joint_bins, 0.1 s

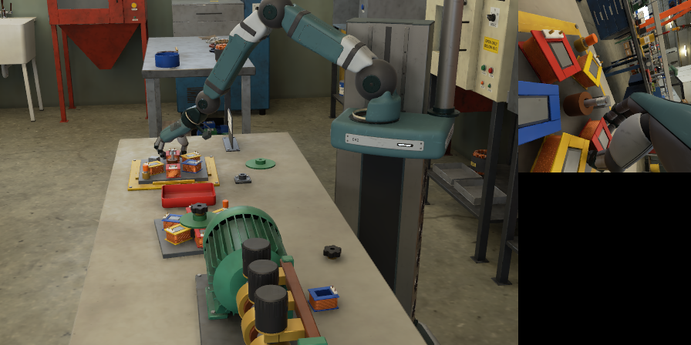R joints 90 53 95 -13 -40, 44 -656 44, -39 -24 -89, 51 -86 1, 39, tips 15 20 124, 21 74 125, 4 74 125. Torso joints 635. Base. Camera 1774 352 681, -87 -36 -33, -38 93 -1

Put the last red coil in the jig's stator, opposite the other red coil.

128 128 128 128 128 110 128 125 128 128 130 127 128 131 128 128 128 128 128
